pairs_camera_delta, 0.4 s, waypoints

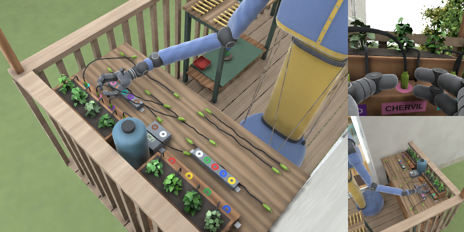R -392 -138 1675, -81 50 -31, -59 -67 46, 25, tips 0 -24 159, 15 23 160, -15 23 160. Base. Camera 2195, 0 -58 -81

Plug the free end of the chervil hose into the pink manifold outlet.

position x=+121 y=-82 z=+33 rotation rx=+3.9 ry=+16.5 rz=-3.5 grip=+1 thumb thumb_x=+0 thumb_y=+0 thumb_z=+0 index index_x=+0 index_y=+0 index_z=+0 middle middle_x=+0 middle_y=+0 middle_z=+0 | base forward=+0 left=+0 turn_left=+0.0
